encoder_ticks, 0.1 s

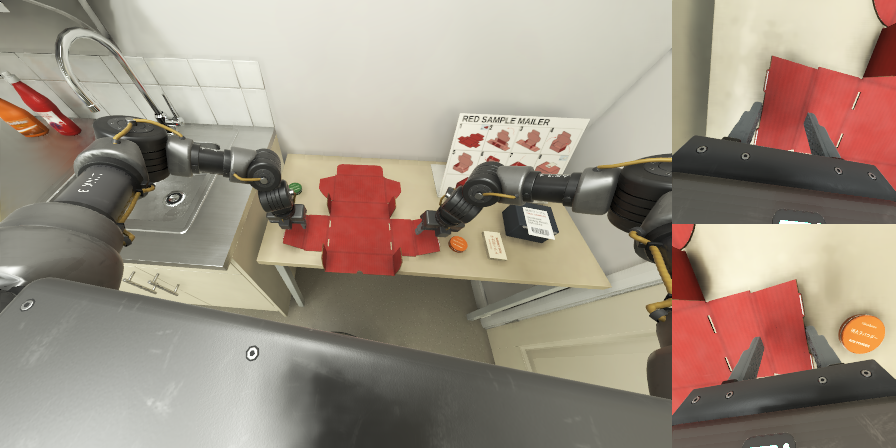R joints 84 29 -118 91 -50 -15 -37, 558 -228 45, 20 6 -98, 12 -99 -4, 60. L joints 78 33 -109 103 -61 -27 -17, 504 228 46, 21 -1 -98, 12 -99 4, 60. Torso joints 795. Base. Camera 118 12 697, 53 10 -84, 18 -98 0
2998,2383,707,3089,1477,1882,1632,60,2930,2426,811,3220,1351,1744,1858,60,795,0,0,2048

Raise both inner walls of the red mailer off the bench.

2965,2432,714,3060,1554,1925,1555,60,2890,2494,821,3213,1456,1757,1753,59,795,0,0,2048
